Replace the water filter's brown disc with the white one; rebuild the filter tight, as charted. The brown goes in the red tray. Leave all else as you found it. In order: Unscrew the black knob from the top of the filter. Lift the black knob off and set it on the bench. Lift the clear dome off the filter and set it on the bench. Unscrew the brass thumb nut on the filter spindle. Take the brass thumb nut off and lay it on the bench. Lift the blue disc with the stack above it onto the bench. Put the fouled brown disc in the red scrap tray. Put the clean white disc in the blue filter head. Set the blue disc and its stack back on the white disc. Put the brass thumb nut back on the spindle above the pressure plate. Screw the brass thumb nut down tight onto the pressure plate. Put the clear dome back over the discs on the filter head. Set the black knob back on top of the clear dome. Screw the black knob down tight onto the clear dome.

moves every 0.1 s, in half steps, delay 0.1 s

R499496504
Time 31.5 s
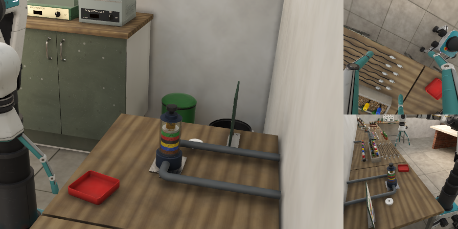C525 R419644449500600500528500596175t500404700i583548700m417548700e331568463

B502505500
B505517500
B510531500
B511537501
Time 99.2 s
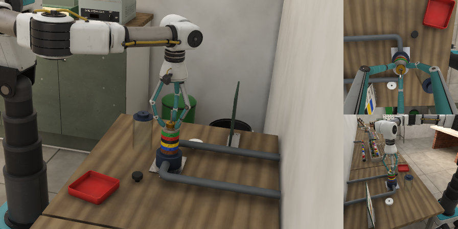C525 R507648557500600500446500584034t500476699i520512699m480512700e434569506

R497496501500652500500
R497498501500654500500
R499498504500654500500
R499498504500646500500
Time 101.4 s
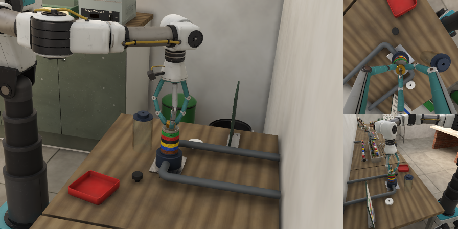C525 R507648557500600500457500590024t500481699i515510699m484509699e434570506

R499496502500346500500e500500500
R499496502500346500500
R499496502500346500500
R499496502501346498500
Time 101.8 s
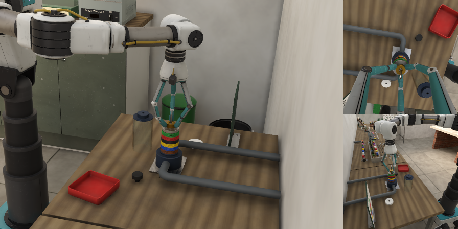C525 R507648557500600500406500535024t500481699i515510699m484509699e434570507

R499496504501346498500
R499496502501346498500i488490495m516492494
R499496504500346500500
R499496504500346500500e498498499
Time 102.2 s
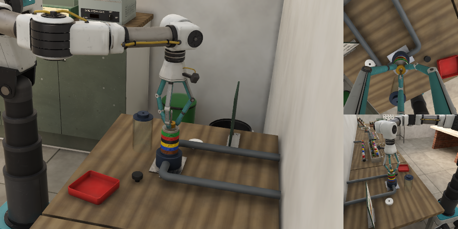C525 R507648557500600500413500451024t500481699i515510699m484510699e433571506

R499496504500346500500t500512496i486489494m518491493
R499496504500346500500t500510497i488490495m516492494
R499496504501346498500
R499496504501346498500
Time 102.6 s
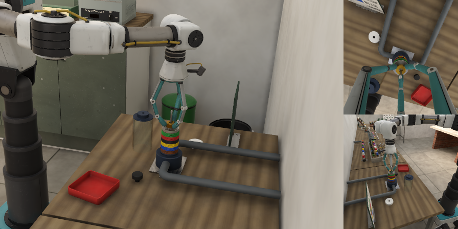C525 R507648557499600500481500402024t500481699i516510699m485510699e434570507

R499496504500348500500t500511497i486490495m517491494
R499496504500348500500t500513497i484489494m519490493
R499496504500346500500t500511497i486490495m517492494
R499496504500346500500
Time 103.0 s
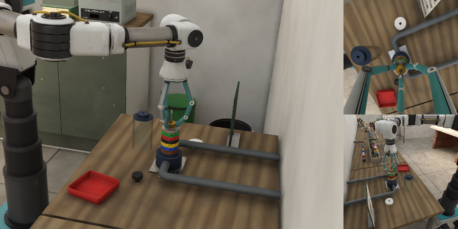C525 R507648556500600500562500422024t500482699i515510699m485510699e434571506

R499496504500346500500t500513496i485489494m519490493
R499496504500346500500t500515495i482487492m521489491
R499496504500372500500t500513496i485489494m519490493e500498500
R499496504500418500500t500515495i483488493m521489492
